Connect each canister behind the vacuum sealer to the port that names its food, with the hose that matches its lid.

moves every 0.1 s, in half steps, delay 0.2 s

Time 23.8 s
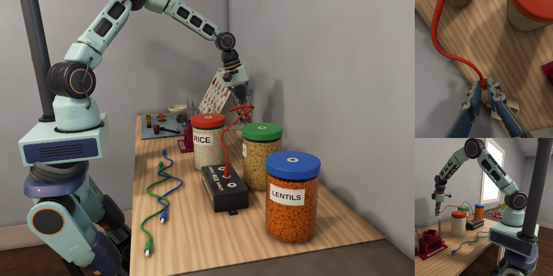C518 R533572557528596493405529511014e437466548

R428440452450490510500
R423448449449492511500
R422460448451492512500
R422472448451492512500
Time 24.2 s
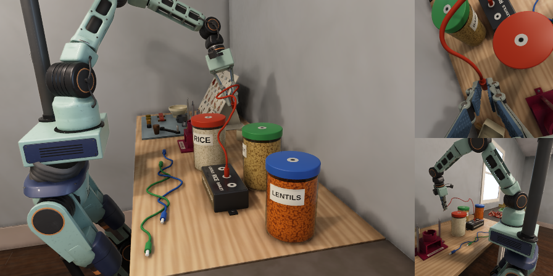C518 R517558547524589461403524494014e422463554

R423486449451494515500
R438502460453496516500
R453514469456496518500
R471518482467496513500
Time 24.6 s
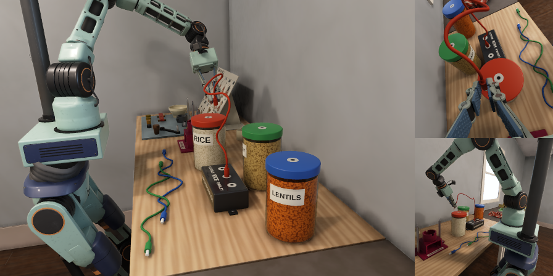C518 R502555537519573434402510483014e413466560

R486516492481498508500
R493508496492500505500
hold
R500500500
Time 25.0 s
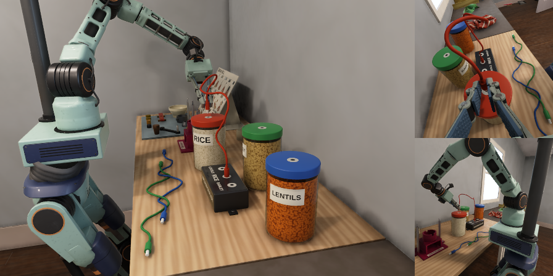C518 R498558535516562423402500480014e413472566

hold
R500502500
R502506497
R503510495499500497500
R503512495
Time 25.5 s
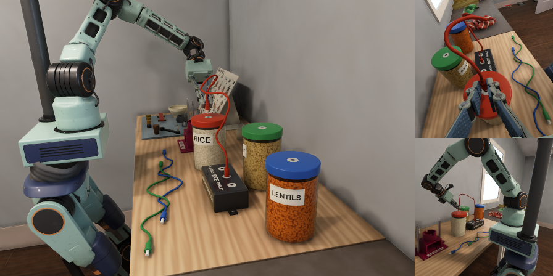C518 R498558535516562423402500480014e414472566

R502514497
R501514498
R500514500
R499512502
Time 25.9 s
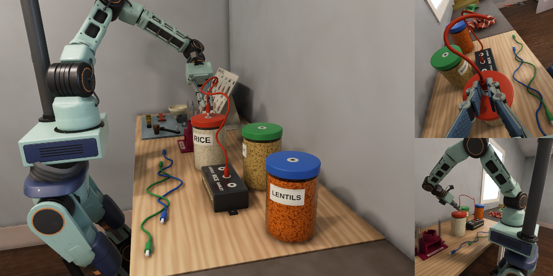C518 R498561534516562423402501480014e414474568

R500512500
hold
hold
hold
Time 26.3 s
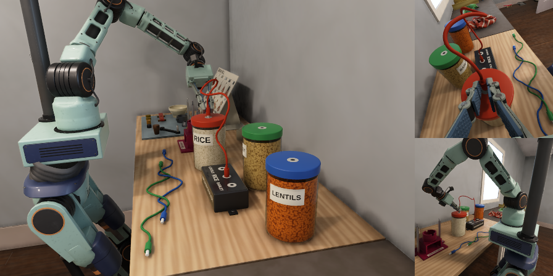C518 R498563534516561423402501480014e414475568

R500512500502500501500
R500518500503500502500
R498524499505500503500
R498528499508500502500
R498524499
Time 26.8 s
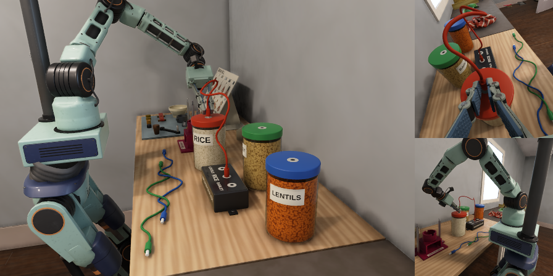C518 R498564534516562423402501480014e415475569

R498528499
R498528499507500504500
hold
R498520499505500503500
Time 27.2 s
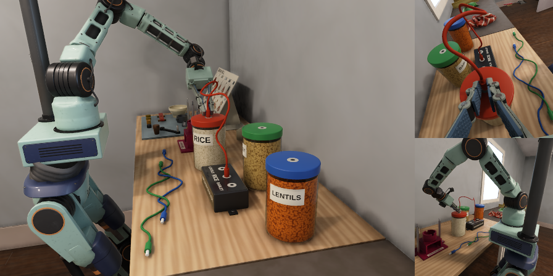C518 R498565534517562423402501480014e415476569

R500512500503500502500
R500504500502500501500
R502498501500500500500
R502496501
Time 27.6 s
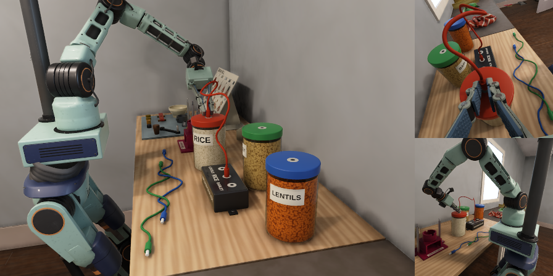C518 R498565534517561423402501480014e414476569

hold
hold
R500498500500500500517
R500500500
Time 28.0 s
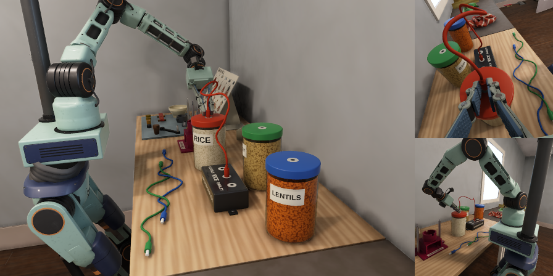C518 R498565534516562423402501480014e415476569

hold
hold
hold
R500502500
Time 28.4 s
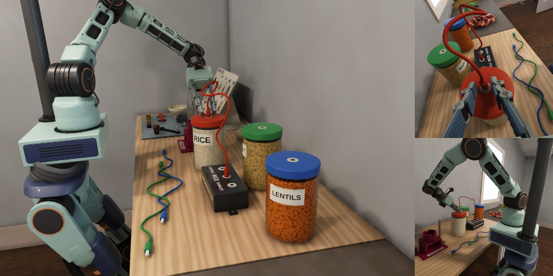C518 R498564534516562423402501480032e415476569

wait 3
R499496506503500499506
R497492517507500500500
R494482534515500502500
R492472549521500503500
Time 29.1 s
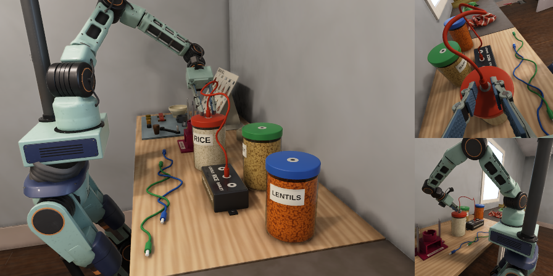C518 R498564536516563424402502480038e414474568

R493466566527502502500
R495462579530502504500
R497460582530500504500
R500464574527500505500
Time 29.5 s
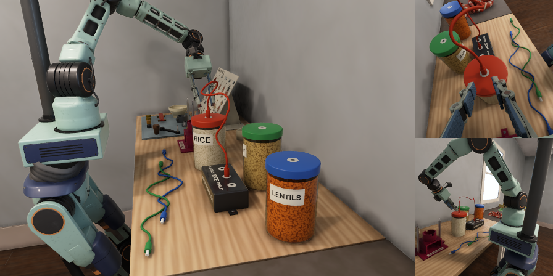C518 R496557549515577438402503481038e413467561

R500476554521502503500
R503486534513502501500
R501494517506500501500
R500498504
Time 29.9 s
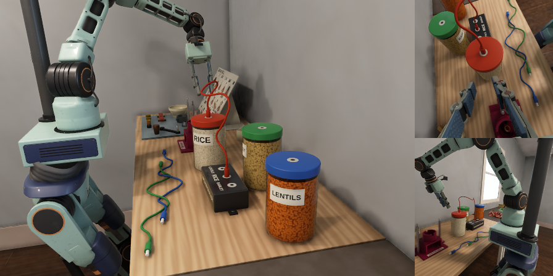C518 R497551561513586451402504482038e414463557

hold
hold
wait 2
B497497500
B493493500
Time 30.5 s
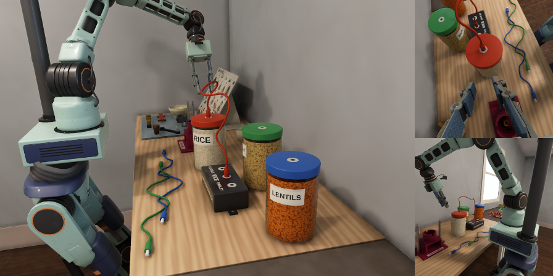C518 R497550562512587452402504482038e415463557

B488488500
B484483500
B479478500
B476474500
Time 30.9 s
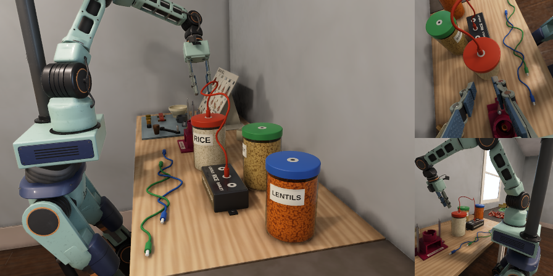C518 R493550557512587451402504482038e411463551

B472471500
B470468500
B467466499
B466464499
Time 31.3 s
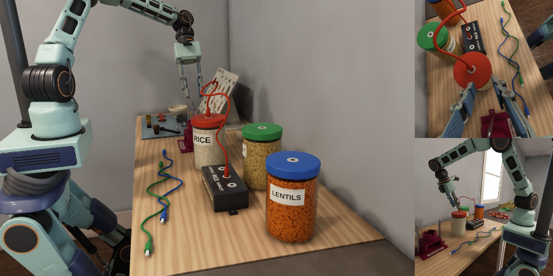C518 R484550542512587451402504482038e402463536

B465463500
B466464500
B466465500
B467465500
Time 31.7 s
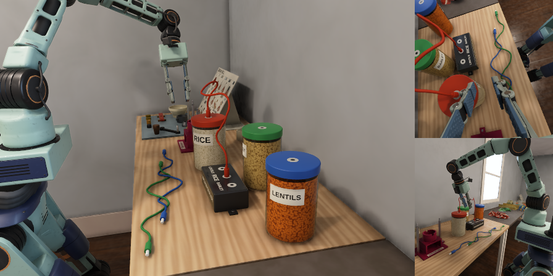C518 R472550523512587452402504482038e390463518

B468467500
B471470500
B474473500
B478476500
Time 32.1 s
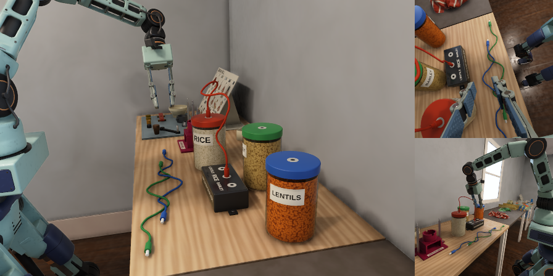C518 R461550506512587452402504482038e380463501

B482481500
B486486500
B490490500
B495495500
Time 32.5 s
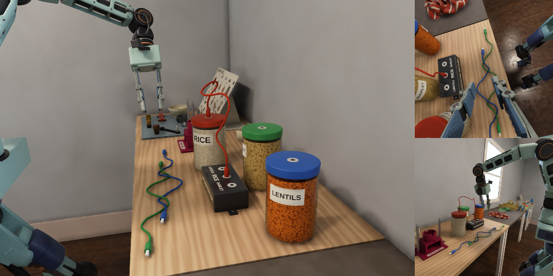C518 R455550496512587452402504482038e373463490

hold
hold
hold
hold
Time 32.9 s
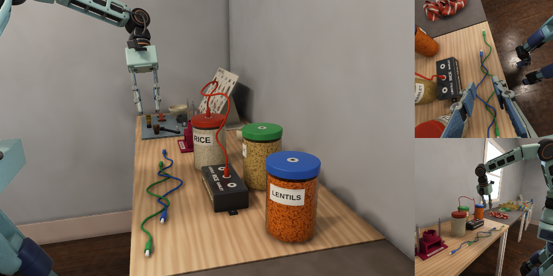C518 R454550494512587452402504482038e372463489

R499506509509500501500
R499514521518500501500
R497532536530502504500
R498550550538502507500
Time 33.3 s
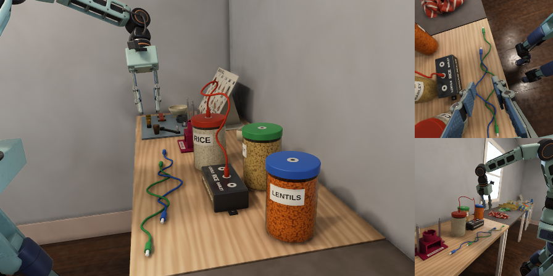C518 R454552496512590457402505482038e372462487

R498564557544502508500
R496574561547502507500
R497578559547502507500
R497580556547502507500
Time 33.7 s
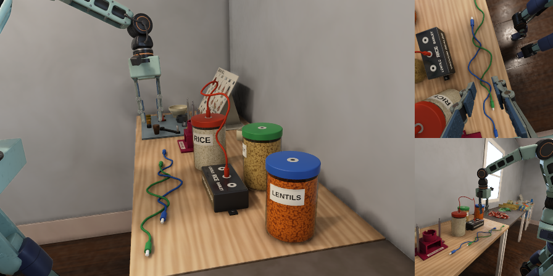C518 R453565508506599487401504485038e378460483

R498584555547502507500
R497586552547502507500
R499588548549502508500
R499586544549502508500
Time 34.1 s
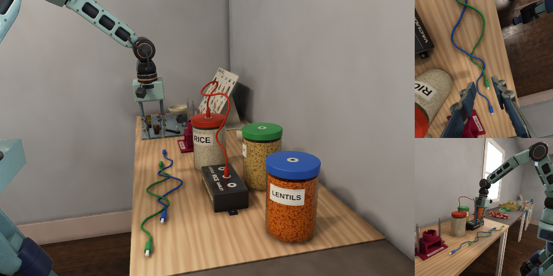C518 R453583521501598521401503488038e389462479

R500576535546502509500e599540455
R498566527542502509500
R499548518532502505500
R499528509521502503500
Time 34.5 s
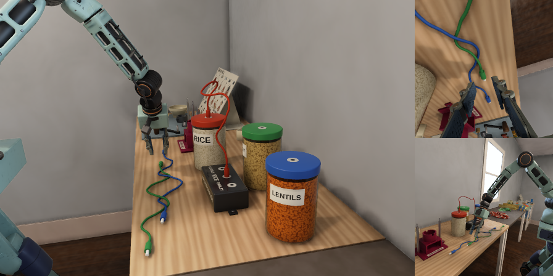C518 R453600529495586551401500489038e410470470

R500510504511500502500
R499502502504500500500
hold
hold
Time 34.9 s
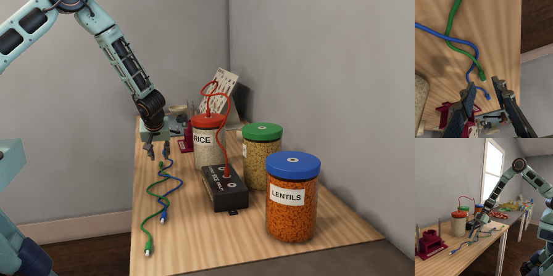C518 R453604530494580559400500490038e416474466

R501508503500500500491
R501514505
R502522508
R501526510
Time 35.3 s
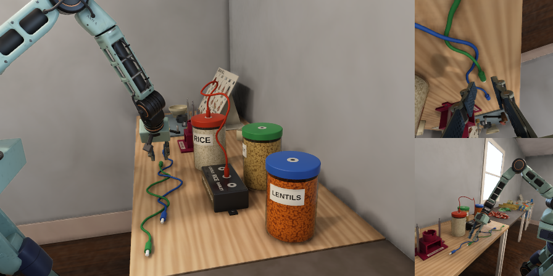C518 R453606531494580559400500490028e417475466

R499528509
R500524507
R500516504
R500510504
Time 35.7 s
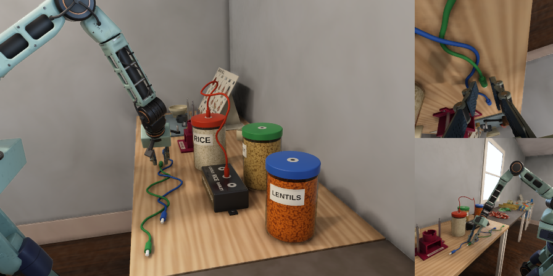C518 R453611533494580559400500490029e420480468

hold
hold
R500502500500500500471
hold
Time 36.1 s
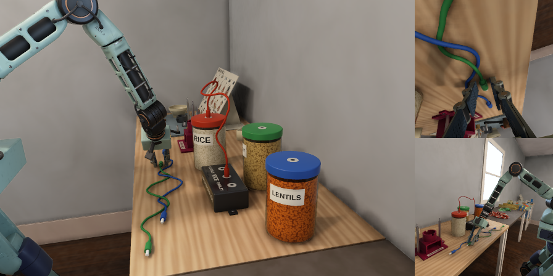C518 R453612533494580559400500490029e421481468

hold
hold
hold
hold
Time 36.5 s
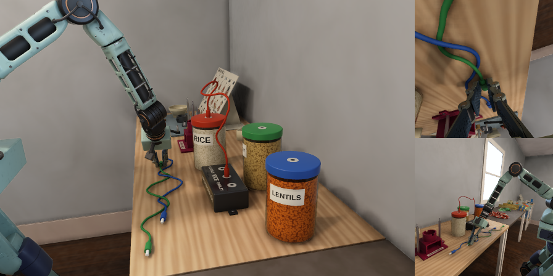C518 R453612533494580559400500490015e421481468

hold
hold
R500494500500504500500
R500486500500508500500
R504476498500514500500
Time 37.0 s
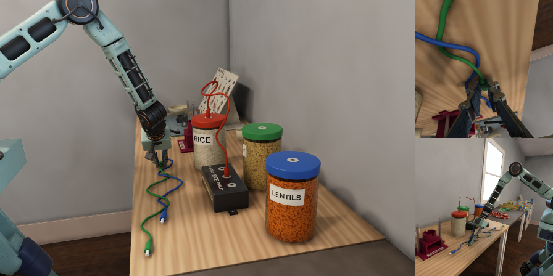C518 R453612533495580560400500491015e420480468

R510470495501520498500
R528472491503524499500
R547482491503526499500
R559502496503526499500
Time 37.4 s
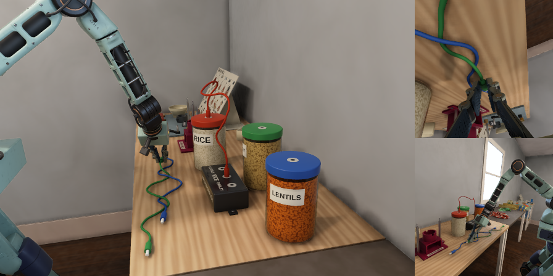C518 R456606532504580561400501505015e418475465

R558518497503528499500
R545528499504526500500
R528530500505524499500
R514524499504518498500
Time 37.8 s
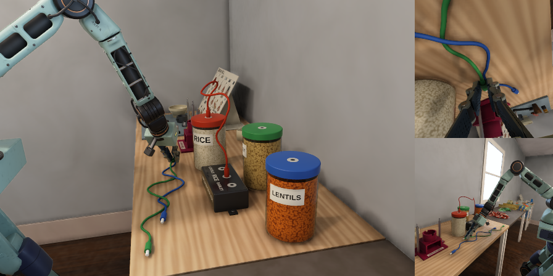C518 R467609531515578561403500525015e421479464

R504514500501510498500
R503514499498506499500
hold
hold
